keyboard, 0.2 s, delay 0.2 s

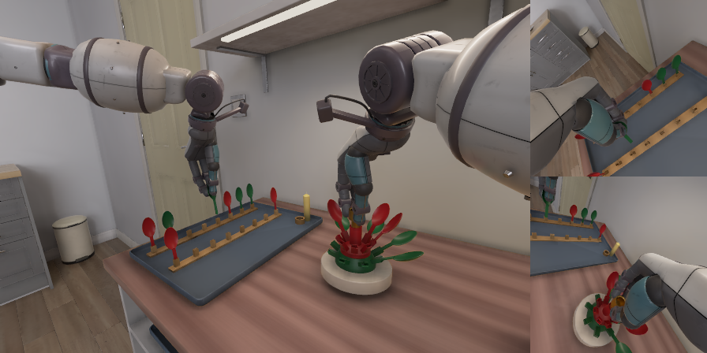R 157 181 452, 0 100 0, 4 0 100, 17, tips 22 40 153, 34 76 155, 9 78 154. L -159 177 661, 14 97 -19, 66 -24 -71, 0, tips 23 -50 152, 32 -65 155, 10 -60 153. Base. Camera 323, -2 23 97, 100 7 0

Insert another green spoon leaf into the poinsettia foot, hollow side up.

R> w1 e6 x14 thumb -1 -3 1 index 0 2 0 middle 0 2 1 L> d53 f6 s13 k6 e4 l6 thumb -1 0 -1
